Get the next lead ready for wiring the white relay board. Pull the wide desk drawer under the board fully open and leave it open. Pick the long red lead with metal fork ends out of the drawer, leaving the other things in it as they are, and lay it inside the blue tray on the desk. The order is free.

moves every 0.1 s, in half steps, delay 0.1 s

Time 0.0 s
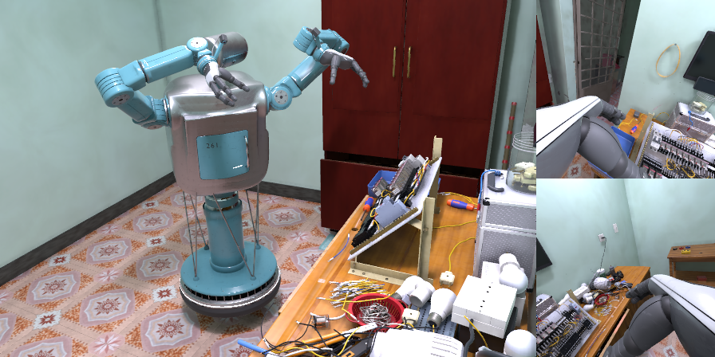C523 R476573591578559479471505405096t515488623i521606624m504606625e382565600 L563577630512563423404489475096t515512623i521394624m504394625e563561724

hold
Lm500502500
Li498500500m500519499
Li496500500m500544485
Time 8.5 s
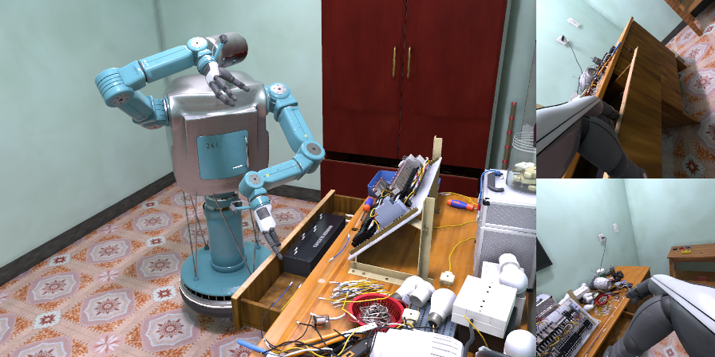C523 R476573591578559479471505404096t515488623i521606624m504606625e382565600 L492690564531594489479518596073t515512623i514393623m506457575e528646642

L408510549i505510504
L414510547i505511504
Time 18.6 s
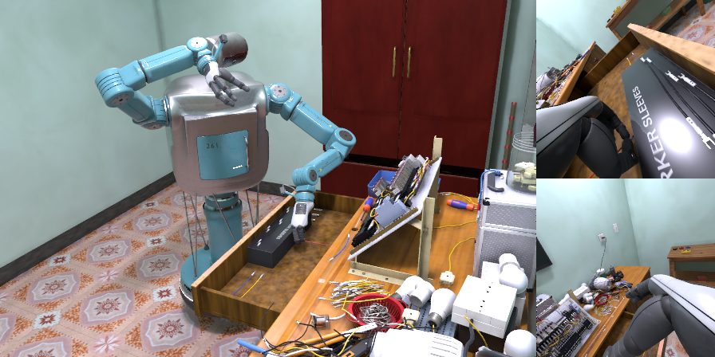C523 R476573591578559479471505404096t515488623i521606624m504606625e382565600 L517697588506600498523500597000t517463606i519448608m506457564e563643671

L495476503
hold
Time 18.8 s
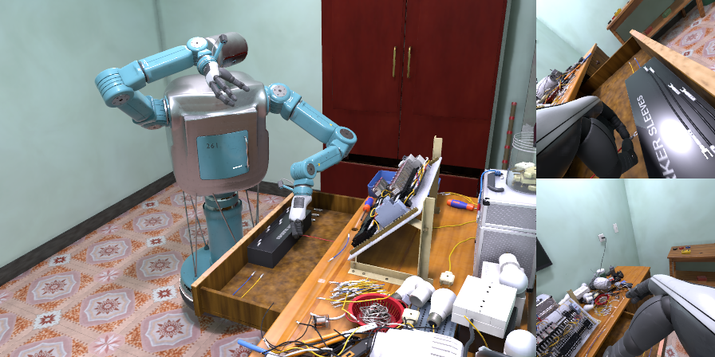C523 R476573591578559479471505404096t515488623i521606624m504606625e382565600 L516694588506600498523500597000t517463606i519448608m506456563e563642671

hold
hold
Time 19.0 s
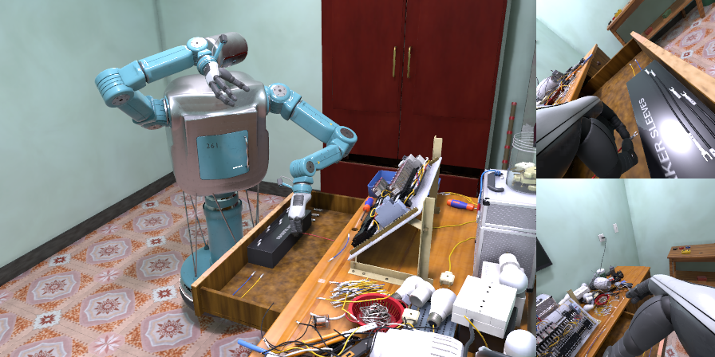C523 R476573591578559479471505404096t515488623i521606624m504606625e382565600 L516693589505600499523500597000t517463606i519448608m506456563e563642671

hold
hold
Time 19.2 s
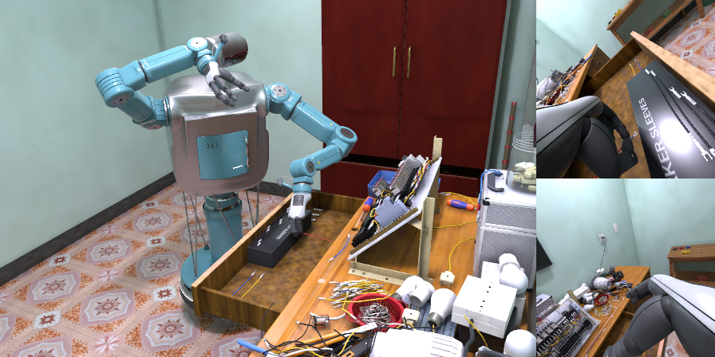C523 R476573591578559479471505404096t515488623i521606624m504606625e382565600 L516693589505600499523500597000t517463606i519448608m506456563e563642671

hold
hold
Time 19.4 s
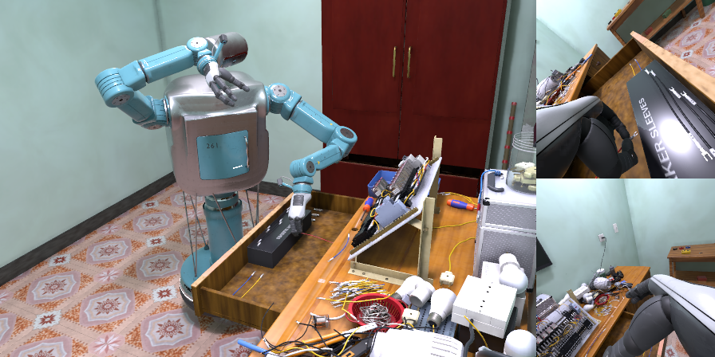C523 R476573591578559479471505404096t515488623i521606624m504606625e382565600 L516693589505600499523500597000t517463606i519448608m506456563e563642671

hold
hold
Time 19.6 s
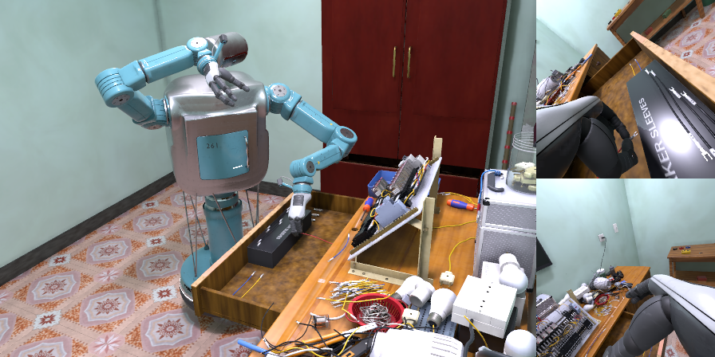C523 R476573591578559479471505404096t515488623i521606624m504606625e382565600 L516693589505600499523500597000t517463606i519448608m506456563e563642671

hold
hold
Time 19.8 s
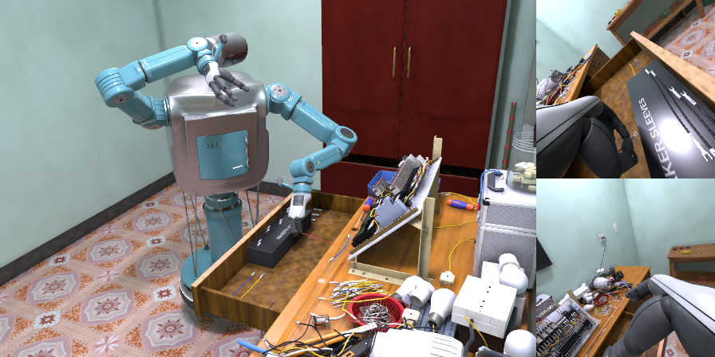C523 R476573591578559479471505404096t515488623i521606624m504606625e382565600 L516693589505600499523500597000t517463606i519448608m506456563e563642671

hold
hold
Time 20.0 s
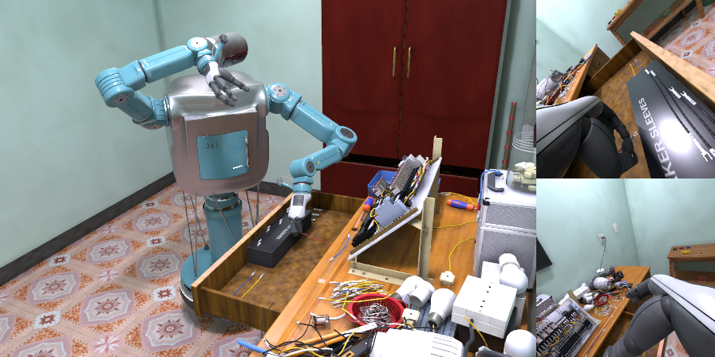C523 R476573591578559479471505404096t515488623i521606624m504606625e382565600 L516693589505600499523500597000t517463606i519448608m506456563e563642671

hold
L501498502
